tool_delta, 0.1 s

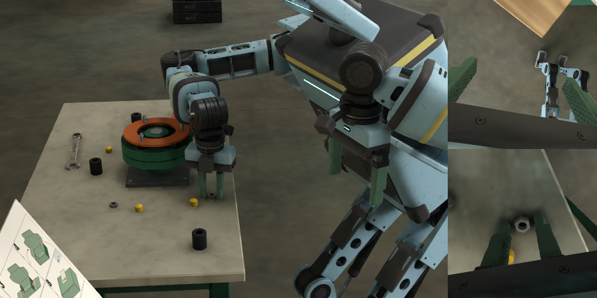R -44 804 1404, 0 100 0, 97 0 -26, 30. L 216 567 1021, 0 100 0, -43 0 90, 110. Base. Camera 817, -1 44 90, 100 2 0

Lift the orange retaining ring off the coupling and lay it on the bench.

R501498465501500507517 L500500500
